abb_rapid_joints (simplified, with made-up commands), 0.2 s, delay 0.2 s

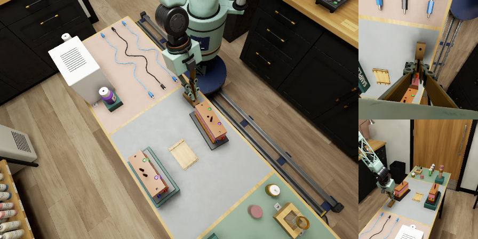R joints 5 23 132 48 21 -98, 638 36 82, 22 24 -95, -74 67 0, 6. Torso joints 46. Base. Camera 1054 95 815, -36 -12 -93, -19 98 -6
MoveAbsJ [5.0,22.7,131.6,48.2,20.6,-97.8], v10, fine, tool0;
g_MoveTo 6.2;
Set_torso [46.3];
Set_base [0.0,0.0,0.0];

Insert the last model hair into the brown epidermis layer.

MoveAbsJ [5.0,19.7,130.1,40.4,23.8,-89.4], v200, fine, tool0;
g_MoveTo 0.0;
